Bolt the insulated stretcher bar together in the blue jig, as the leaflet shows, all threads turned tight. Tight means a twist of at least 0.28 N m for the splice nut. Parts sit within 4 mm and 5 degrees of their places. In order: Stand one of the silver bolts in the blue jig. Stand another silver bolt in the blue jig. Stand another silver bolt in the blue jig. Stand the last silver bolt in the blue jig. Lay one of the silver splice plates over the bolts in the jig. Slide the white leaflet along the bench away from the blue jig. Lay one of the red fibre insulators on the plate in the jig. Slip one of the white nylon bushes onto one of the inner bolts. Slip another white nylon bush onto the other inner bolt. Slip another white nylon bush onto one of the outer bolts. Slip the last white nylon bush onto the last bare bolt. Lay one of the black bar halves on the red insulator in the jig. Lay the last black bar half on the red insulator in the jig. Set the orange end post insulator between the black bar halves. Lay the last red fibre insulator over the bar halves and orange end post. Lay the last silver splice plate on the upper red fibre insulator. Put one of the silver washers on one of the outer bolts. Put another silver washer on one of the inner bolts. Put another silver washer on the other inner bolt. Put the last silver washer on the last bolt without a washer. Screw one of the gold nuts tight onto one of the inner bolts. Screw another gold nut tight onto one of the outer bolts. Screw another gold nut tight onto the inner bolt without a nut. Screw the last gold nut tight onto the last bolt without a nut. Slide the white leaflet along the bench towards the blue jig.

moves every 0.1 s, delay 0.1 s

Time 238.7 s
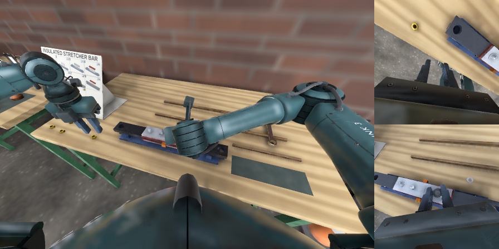C546 R490588326483571569597501523021e571545312 L417584322501600500600499507031e372535264 E500546

R485500497500496501500
hold
hold
hold
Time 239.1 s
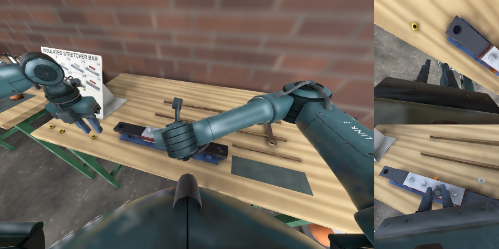C546 R486588325480570568596502526021e568545312 L417584322501600500600499507031e372535263 E500546

hold
R498504508
R496507514
R496507512
R498504507501500500500
